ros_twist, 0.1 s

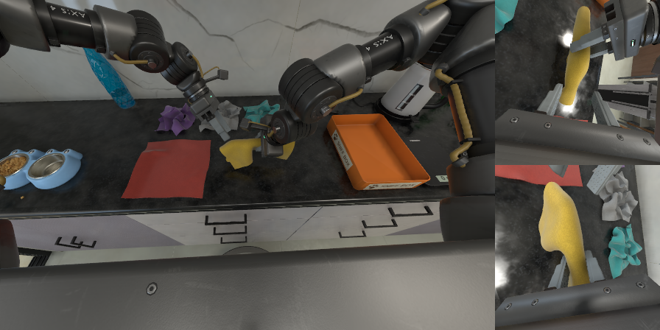R 485 -63 100, 49 25 -84, 87 0 50, 29. L 495 43 149, -34 -50 -80, -92 1 39, 56. Base. Head -3 56. Camera 121 -4 518, 56 -3 -83, -5 -100 0

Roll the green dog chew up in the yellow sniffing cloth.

right_twist: {linear: {x: 0.000, y: 0.000, z: 0.000}, angular: {x: 0.00, y: 0.00, z: 0.00}}
right_gripper: {position: 0.025}
left_twist: {linear: {x: -0.025, y: -0.008, z: 0.008}, angular: {x: 0.00, y: -0.73, z: 0.00}}
left_gripper: {position: 0.059}
cmd_vel: {linear: {x: 0.000, y: 0.000}, angular: {z: 0.00}}
head: {pan: 0.00, tilt: 0.00}
